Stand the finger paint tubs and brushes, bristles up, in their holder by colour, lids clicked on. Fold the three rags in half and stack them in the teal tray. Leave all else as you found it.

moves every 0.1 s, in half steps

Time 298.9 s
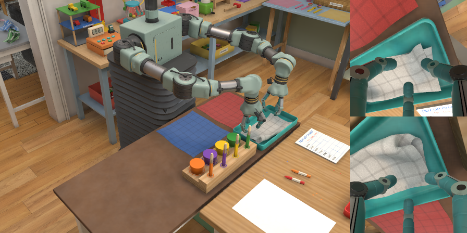C536 R585739561512599510405509529049t500470647i531518648m473515647e510680551 L617738591490599489571515568044t500531647i526485646m474485646e596681662

R496454505490500505500i494496499 L497454513505500491500
R495450506490500505500 L495452514505500491500
R496450507490500505500i498499499 L494452513505500491500
R496456505493500505500 L495458512504500493500
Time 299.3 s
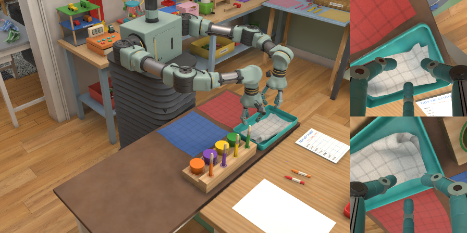C536 R583730562509599504404508528045t500470647i526515647m473515647e510673551 L616730593495600491572509569044t500530647i526485646m474485646e597676665

R497464503493500505500 L498466509502500494500
R500480500 L500480506
R503490500
hold
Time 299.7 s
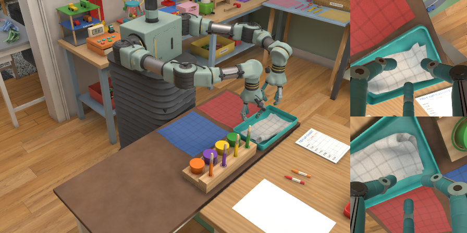C536 R583726562508600502404507528045t500470647i526515647m473515647e511669552 L615726594498600492572507569044t500530647i526485646m474485646e598673667

hold
hold
R496502505500502500500t500494500i505503500m495503500e486508483 L498500499500504500500t500506500i505497500m495497500
R488500508502506501500e480508477 L494500495500512500500
R475500513502510501500e471510469 L489500491501520498500e493500486
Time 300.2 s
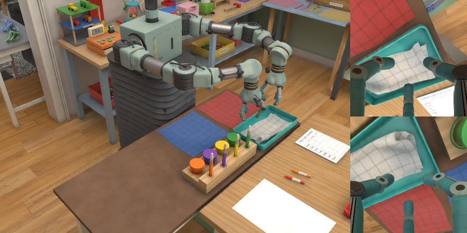C536 R581726563508600502405507530054t500465647i530517647m470517647e510669551 L614726594497600492575507566054t500536647i530483647m470483647e598672666

R466498515502514501500 L486500488501526498500
R456498520500518503500 L482498487501534498500
R451496523500520503500 L478496486500540500500
R445496526500522503500 L473496482500544500500
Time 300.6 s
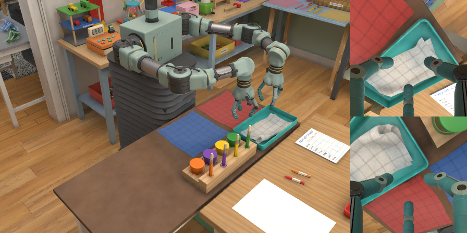C536 R573725567507600501408506540056t500464647i531518647m469518647e505670546 L611725592497600494587506550056t500536647i531482647m469482647e597672664

R444496528500522503500 L470496482501544498500
R444496528500524503500 L467498480500546497500
R444498531500524503500 L466498478500546497500
R447500533500524503500 L466500478498546499500
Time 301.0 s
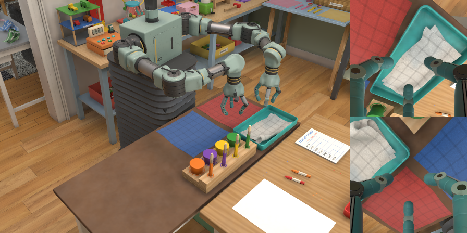C536 R564724571507600500414505550056t500464647i531518647m469518647e500671541 L606724588497600494596505528056t500536647i531482647m469482647e596670661

R448502532500524503500 L466502478501546498500
R450504533503524503500 L463504478501546498500
R451504532503524503500 L462504477501546498500
R453504533502524504500 L460504476501546498500
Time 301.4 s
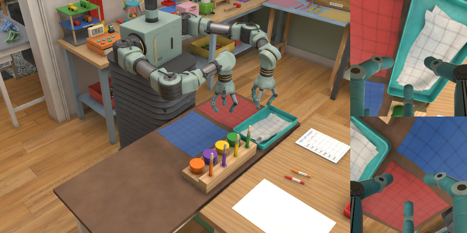C536 R554725577506600500423504564056t500464647i531518647m469518647e496673538 L598725584497600496600503497056t500536647i531482647m469482647e595669658

R455504533500524503500 L457504476500546497500
R455506533500524503500 L457506476500546497500
R457508534500524503500 L456508478498546499500
R458510533500524503500 L454510476500546500500
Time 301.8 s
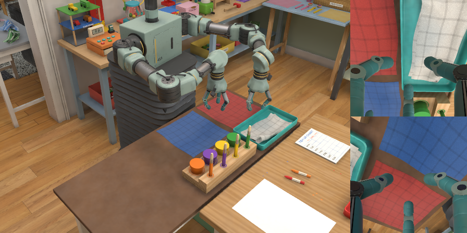C536 R546725583504600500433503574056t500464647i531518647m469518647e494675537 L590725580497600497595502470056t500536647i531482647m469482647e592668653

R460512534500524503500e485530493 L453512478500546500500
R461512532500522503500 L450514478501546498500
R463514534503522503500 L450514478501546498500
R465514531503524503500 L447514478501546498500
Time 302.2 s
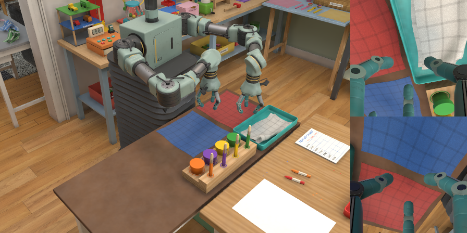C536 R538727588503600500444502583056t500464647i531518647m469518647e494679537 L581727576497600498584501445056t500536647i531482647m469482647e590668649

R467514532502524504500 L447514478500546497500
R468518531500524503500 L443518480500546497500
R470522532500524503500 L443522480500546497500
R470526532500524503500 L441526480500546500500
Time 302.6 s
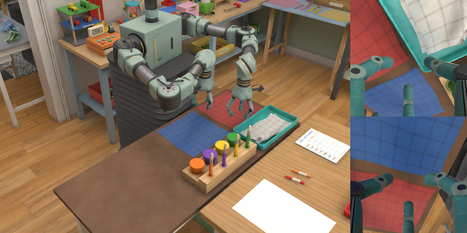C536 R532730594502600500457501590056t500464647i531518647m469518647e494684538 L571730573499600499566500425056t500536647i531482647m469482647e587668644

R472528529500524503500 L441528480500546500500
R474528527500522503500 L441528483500546500500
R476528524502522501500 L444528485501544498500
R477526523502520501500 L445526487501540498500
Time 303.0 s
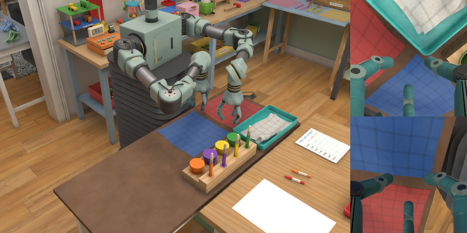C536 R527735598501600500469501595056t500464647i531518647m469518647e495689540 L561735570499600500543500410056t500536647i531482647m469482647e583670638

R480526520502518501500e487524499 L452526488501536498500
R487534515500514503500e489516498 L464534490498526499500
R494544510 L478544494500518500500
R498550506499504502500 L491552498
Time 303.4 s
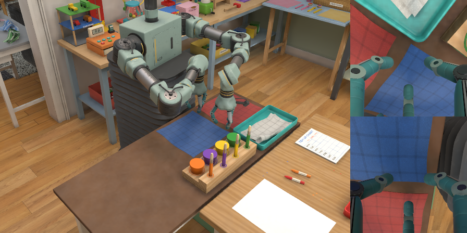C536 R525741601500600500477500597056t500464647i531518647m469518647e495693541 L555741568500600500529500404056t500536647i531482647m469482647e579672635

R500550503500502500500 L497550500
R500542500 L502544501
R503536500 L502536501
R503528500 L503528500
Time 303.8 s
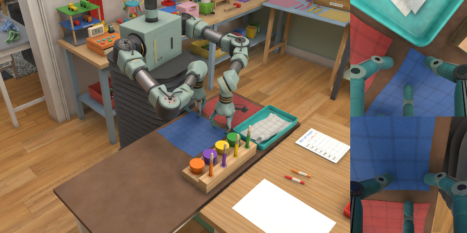C536 R524747601500600500477500597056t500464647i531518647m469518647e493698542 L554747568500600501528501404056t500536647i531482647m469482647e579677634

R504522498 L503522500e490522494
R503516500 L503518500e489516491
R503514500 L502514501e493512496
hold
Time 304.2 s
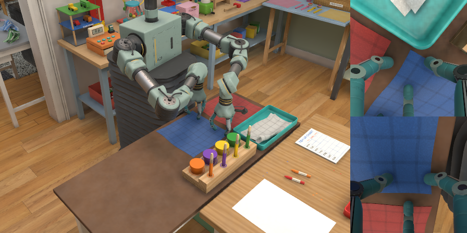C536 R524750601500600500477500597056t500464647i531518646m469518647e492699542 L554750568500600500528500404056t500536647i531482647m469482646e578680634

L504508501500500500500
R503510500i500500501 L503508500t500499500
Rt500501500 Lm499500501
hold
Rt500504500i497499501m504498500 Lt500495500i497502500m502502501
Rt500505500i496498501 Li496503500m503503500
Lt500494500m504503500
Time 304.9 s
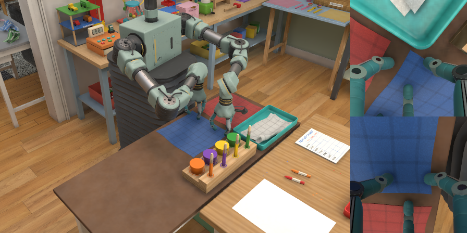C536 R524750601500600500478500597054t500464647i531518646m470517647e492699542 L554750568500600500528500404053t500534647i529483646m470481647e578680634

Rt500501500i500500501m504498500 L503510503t500494499i496502500
Rm504498500 Lt500498499i496502500
Rm504498500 Li496502500m504504500
Rm504497500 Lt500501500i496502500
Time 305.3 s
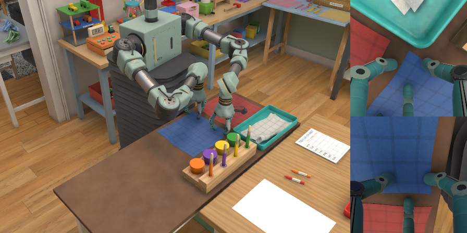C536 R524750601500600500477500597051t500464647i531518647m475515647e492699542 L554750568499600500528500404047t500532646i525486646m471482646e578680634

Rm504497500 Li496502500m499501500
Rm504498500 Li496502500
Rm504498500 Li496502500
Rm504498500 Li496503500m499500500
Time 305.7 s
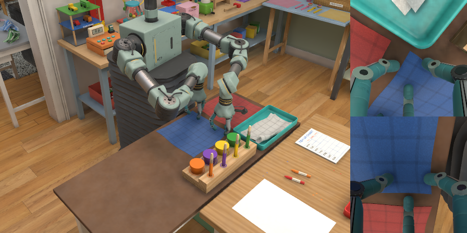C536 R524750601500600500477500597048t500464647i531518647m479512647e492699542 L554750568499600500528500404045t500532647i521487646m470482646e578680634

Rm504498500 Li496503500
Rm504497500 Li496503500
Rm504497500 Li496503500m500499501
Rm504497500 Li495504500
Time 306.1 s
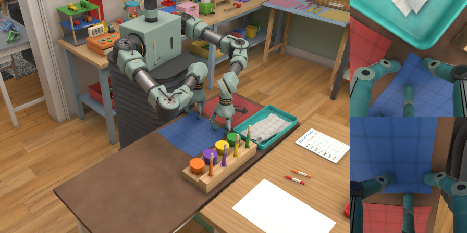C536 R524750601500600500477500597044t500464647i531518647m483509647e492699542 L554750568500600500528500404045t500532647i520488647m469482646e578680634

Rm505498500 Lm500499500
Rm505498500 Li494504499
Rm505498500 Li494505499
Rm505497500
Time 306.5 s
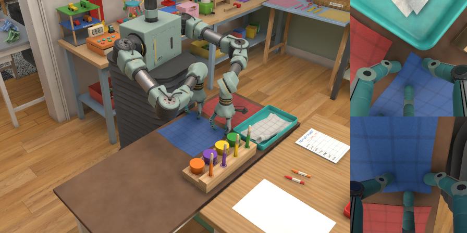C536 R524750601500600500477500597040t500464647i531518647m489507647e492699542 L555750568500600500528500404044t500532647i518488648m468482646e578680634

Rm505497500 Li494505499
Rm505497500 Li494505499
Ri499501500m506496499 Li494505499
Rm506496499 Li493505499
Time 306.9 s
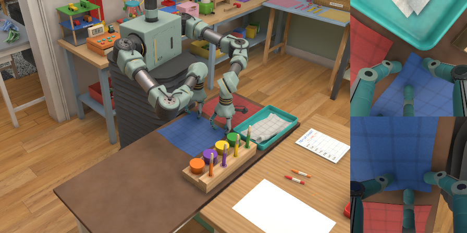C536 R525749601500600500477500597038t500465647i533517647m492505648e492699542 L555749568501600500529500404044t500532647i517489648m468482646e578680634

Rm507496499
Rm507496499 Li493506498
Rt500502500i498501500m504497498 Li492506498
Rt500510497i488494496m513492491
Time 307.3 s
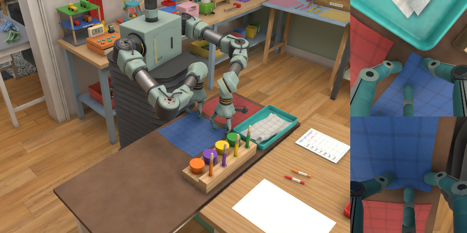C536 R525749602501600500477500597036t500466647i532518647m494504649e492699542 L555749569501600500529500404043t500532647i516489648m468481646e578680634

Rt500519494i477488492m522486483
Rt500522491i472484487m527484477 Li492506498
Rt500517493i478487490m518490485
Rt500511496m511495493 Li491507498
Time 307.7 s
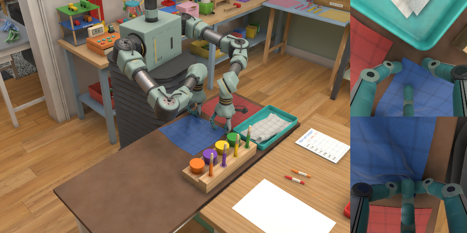C536 R524751601500600500477500597014t500488639i509505638m518488630e492700542 L555749568501600501529500404043t500532647i516489649m468481646e578680634

Rt500506499i491495496m503500500
Rt500505499m501501501 Li491507498
Rt500507498i492494497 Li491507497
Rt500510497i490493496m502500499 Li490507497
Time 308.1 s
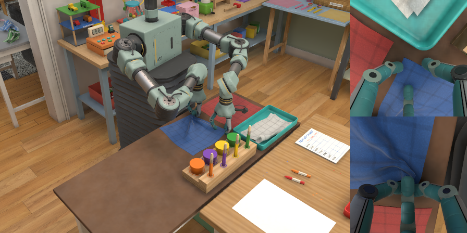C536 R524751601500600500477500597010t500490640i505505638m519487631e492700542 L555749568501600501529500404042t500532647i515490650m468481646e578679634

Rt500511496i489492495 Li490508497
Rt500512495i488491493
Rt500513494i487490492 Li489508497
hold
Rt500514493i486489491 Li488508496
Ri486488490 Li488509496
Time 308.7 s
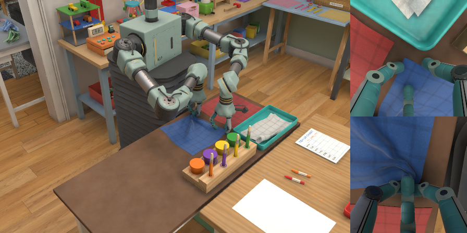C536 R524751601500600500477500597009t500493644i504507641m519488632e492700542 L555749568501600501529500404041t500532647i513491651m468481646e578679634

Rt500514492 Li487509496
Ri485487489
Rt500514491 Lt500491498i481513489m510506498
Lt500483494i471519479m520512493
Lt500477490i464523470m527516487
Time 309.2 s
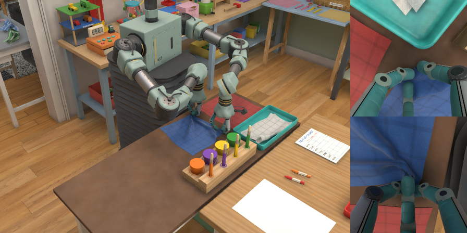C536 R524751601500600500477500597009t500494643i503508641m520488630e492700542 L554750568500600501528501404019t500520643i492504639m480488643e578680634

Lt500483493i479513482m522514490
Lt500490496i491505494m513508494
Lt500495500i500500504m505503499
Lt500495499m505503499
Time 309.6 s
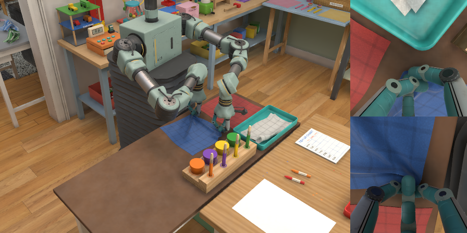C536 R524751601500600500477500597010t500493644i501507641m521487630e492700542 L554751568500600500528500404010t500508639i479512630m495496637e578681634

Rt500515491i486486488 Lt500492498i501499502m508505497
Ri486485488 Lt500490497i499500499m509507495
Lt500490497m510508495
R503504500t500515491 Lt500489496m511509493
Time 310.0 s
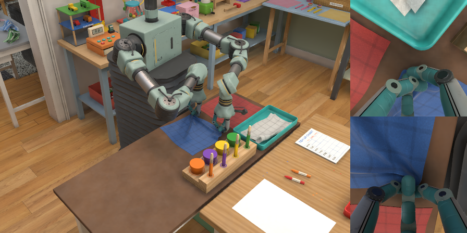C536 R524750601500600500477500597009t500494644i501507641m521487630e492700542 L554751568500600500528500404008t500505641i479512630m496495639e578681634

L503502503t500489495m512510492
Lt500488494m513511491
Ri485485488 Lt500488493
R504504498 L503504503t500488493m513512490
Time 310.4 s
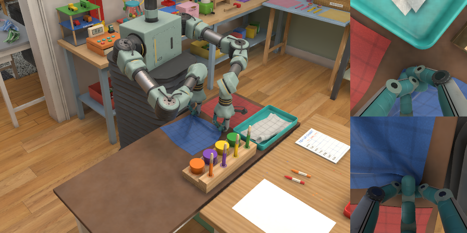C536 R524750601500600500477500597009t500494644i501508642m521487630e492700542 L554750568500600500528500404007t500503642i479512630m500493640e579680634

hold
Lt500488493
Rt500516490i485484487 L502502501t500486492m511514490
hold
hold
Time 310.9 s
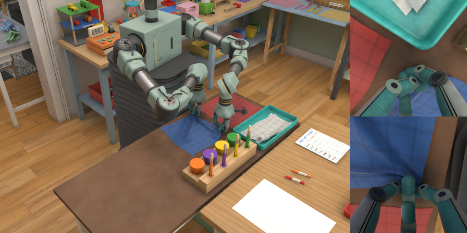C536 R525750601500600500477500597009t500494644i501508642m521487630e492700542 L554750568500600500528500404007t500502643i479512629m501492640e579681635

R506504500 L502504501m511515490
hold
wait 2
L500504503
hold
